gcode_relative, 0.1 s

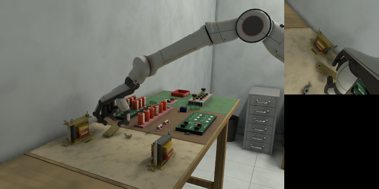R 860 63 23, 0 0 -100, 98 22 0, 27, tips 23 33 155, 23 100 156, 9 61 105, -14 57 94, -31 55 84. Camera 278 922 409, 44 -87 -23, -89 -46 1

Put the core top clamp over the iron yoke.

G91 G1 X0.0 Y0.3 Z-3.5 A0.0 B0.0 C0.0 S26.3
